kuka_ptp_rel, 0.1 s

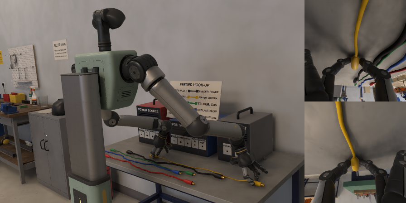R joints 14 38 -12 65 -48 -69 51, 482 -558 19, -1 -42 -91, 100 -3 1, 17, tips 0 -19 145, 23 100 131, 0 16 147, -23 100 131. L joints 22 2 -34 65 -38 -101 73, 488 129 19, -5 43 -90, -100 -10 1, 18, tips 0 18 145, 23 -103 129, 0 -17 147, -23 -103 129. Torso joints 908. Base. Camera -848 -1181 680, 71 69 -16, 69 -72 -7

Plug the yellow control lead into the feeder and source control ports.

R: PTP_REL {A1 -0.17, A2 0.03, A3 0.30, A4 0.29, A5 -0.29, A6 -0.15, A7 0.14}
R: GRIP(0.4)
R: SET_thumb({thumb_x 0.0, thumb_y 9.2, thumb_z -4.9})
R: SET_index({index_x 0.0, index_y -3.1, index_z 2.1})
R: SET_middle({middle_x 0.0, middle_y -12.4, middle_z -10.0})
R: SET_ring({ring_x 0.0, ring_y -3.1, ring_z 2.1})
L: PTP_REL {A1 -0.25, A2 -0.02, A3 0.23, A4 0.54, A5 -0.08, A6 -0.42, A7 -0.06}
L: GRIP(0.0)
L: SET_thumb({thumb_x 0.0, thumb_y -9.3, thumb_z -5.1})
L: SET_index({index_x 0.0, index_y 3.0, index_z 2.0})
L: SET_middle({middle_x 0.0, middle_y 13.9, middle_z -9.0})
L: SET_ring({ring_x 0.0, ring_y 3.0, ring_z 2.0})
